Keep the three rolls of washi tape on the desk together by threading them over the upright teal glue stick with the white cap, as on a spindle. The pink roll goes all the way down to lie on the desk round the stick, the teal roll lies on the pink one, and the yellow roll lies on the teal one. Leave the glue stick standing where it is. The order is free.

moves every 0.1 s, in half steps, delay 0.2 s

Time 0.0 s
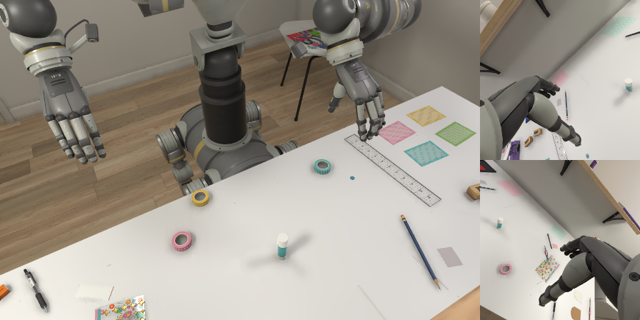C546 R435592358500600500546500411081t513490603i518589604m503590605r489590602l476588586e376521435 L549608379500600500454500589081t513510603i518411604m503410605r489410602l476412586e592587455

hold
Rm500499500
Ri498500500m500484499r500491501l500498501
Ri496500500m500463488r500464495l502480506
Ri496500500m501453468r502446473l505455497
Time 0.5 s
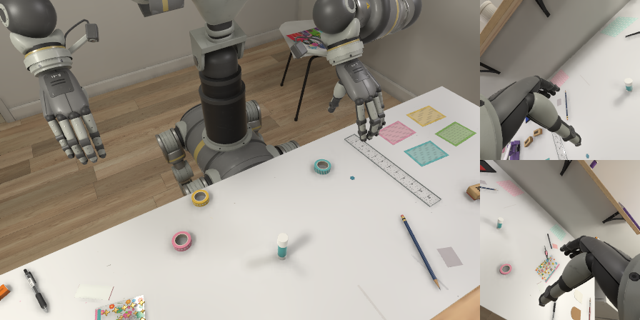C546 R435592358500600500546500411081t513490603i518589604m503589605r489590602l476588586e376521435 L549608379500600500454500589081t513510603i518411604m503410605r489410602l476412586e592587455

Ri497500500m502464463r502456456l506448473
Rm502484473l504466460
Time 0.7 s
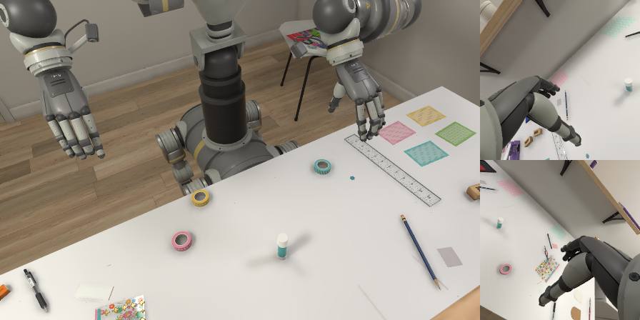C546 R435592358500600500546500411074t513490603i515589604m503563600r489566601l477576590e376521435 L549608379500600500454500589081t513510603i518411604m503410605r489410602l476412586e592587455

Rm501496488
Rm500498494l500500488
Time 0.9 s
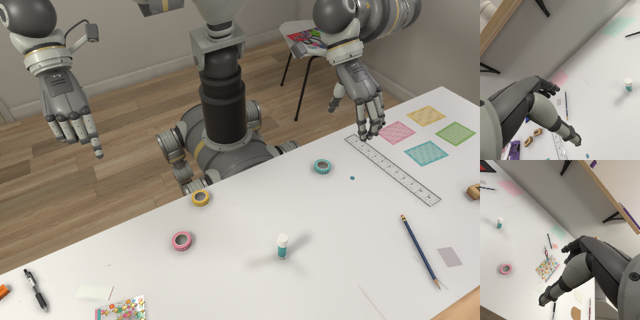C546 R435592358500600500546500411062t513490603i513589604m505539572r491534569l482535574e376521435 L549608379500600500454500589081t513510603i518411604m503410605r489410602l476412586e592587455

Rm500499496r500501495l500501495
R504512500502498498500t500503501i500497501m500500497r500501496
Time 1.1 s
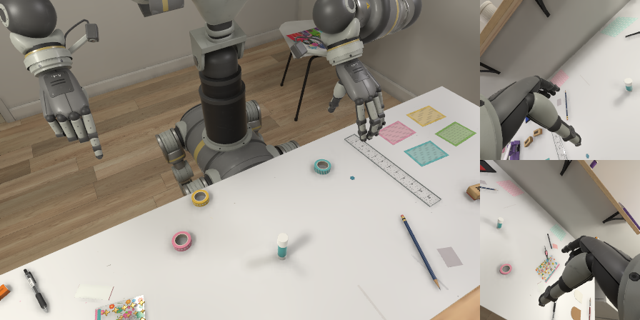C546 R435592358500600500546500411061t513489603i513589604m505537566r491533560l482532553e376521435 L549608379500600500454500589081t513510603i518411604m503410605r489410602l476412586e592587455

R510530499504498496500t500507501i500493501
R516554497506496492500t500510501i500490501
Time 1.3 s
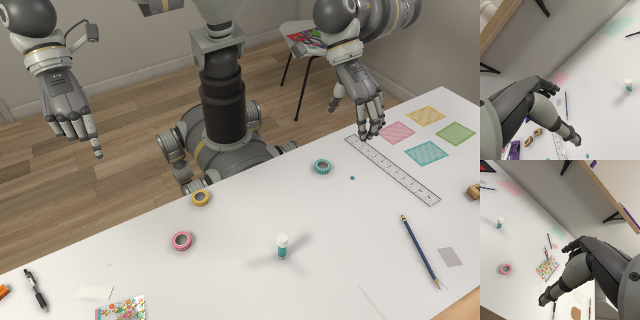C546 R435592358500600500546500411060t513489603i513589604m505536563r491534557l482532551e376521435 L549608379500600500454500589081t513510603i518411604m503410605r489410602l476412586e592587455

R522572497509492487500t500506500i500494500
R526584496513488483500t500505500i500495500
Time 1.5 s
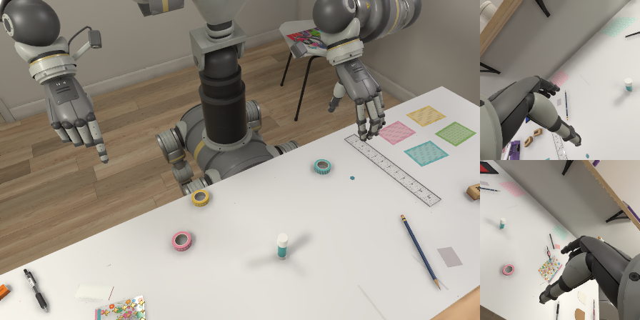C546 R436597358502600502547500412053t513494604i513583605m505537563r491534556l482533550e376523433 L549608379500600500454500589081t513510603i518411604m503410605r489410602l476412586e592587455

R528588496517486479500t500501500i500498500
R526588496519486477500t500516501i500484501m500500499r500500499
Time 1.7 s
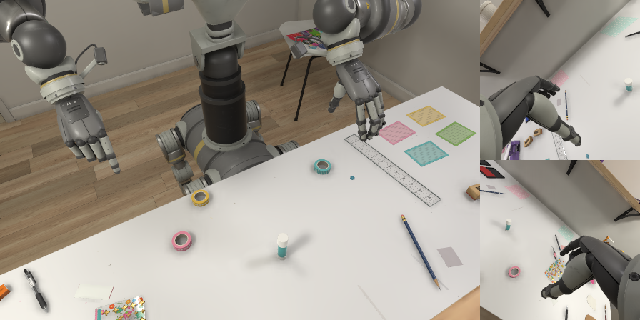C546 R439605358508599506551502414047t513499604i513579605m505537562r491534555l482533550e375528429 L549608379500600500454500589081t513510603i518411604m503410605r489410602l476412586e592587455

R526586496519486477500t500502500i500499500m500499500r501500500
R526582496517486477500t500510500i500490500m500500499r500500499
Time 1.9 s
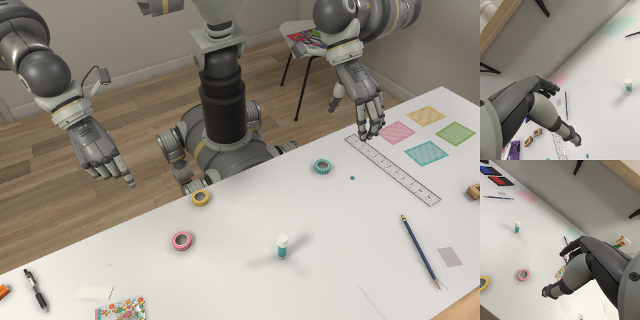C546 R442613358514598512554503416045t513500604i513578605m505537562r491534555l482533550e373538424 L549608379500600500454500589081t513510603i518411604m503410605r489410602l476412586e592587455

R526580496517484477500t500495499i500507499m500500501r500500501
R524584497517484477500
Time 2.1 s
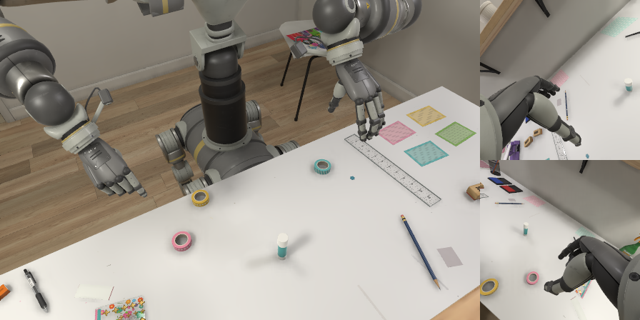C546 R446625357523595522560504420035t513507605i513571606m505536562r492534555l482533550e372550420 L549608379500600500454500589081t513510603i518411604m503410605r489410602l476412586e592587455

R526588496517486477500
R526590496517486479500
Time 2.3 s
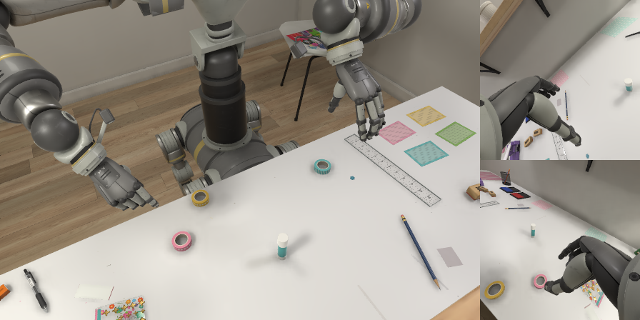C546 R449634357530591530565503424035t513507605i513572605m505536562r492534555l482533550e373560417 L549608379500600500454500589081t513510603i518411604m503410605r489410602l476412586e592587455

R526594498517486479500
R522592499513490483500
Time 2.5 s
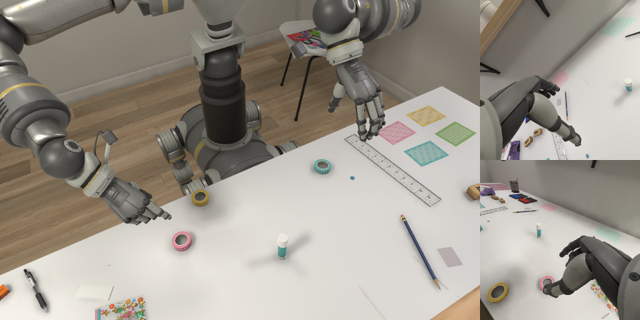C546 R452644357536585538570502428041t513503604i513576605m505537563r492534556l482533550e376572414 L549608379500600500454500589081t513510603i518411604m503410605r489410602l476412586e592587455

R516586497507492490500
R510570497504496494500
